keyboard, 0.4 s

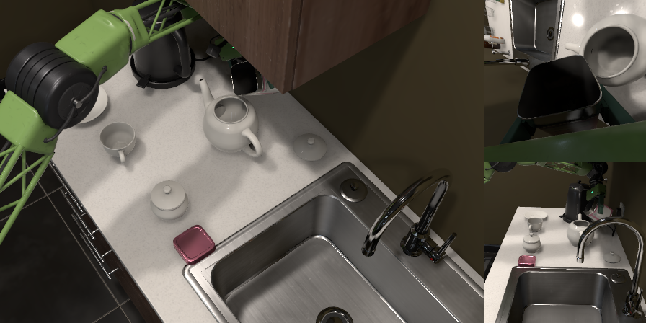R 50 1052 952, 38 75 -54, -75 59 30, 73. Camera 1225, 1 82 58, 100 -1 0

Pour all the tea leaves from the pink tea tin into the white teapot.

> d3 f6 w8 i1 e1 l2 x19
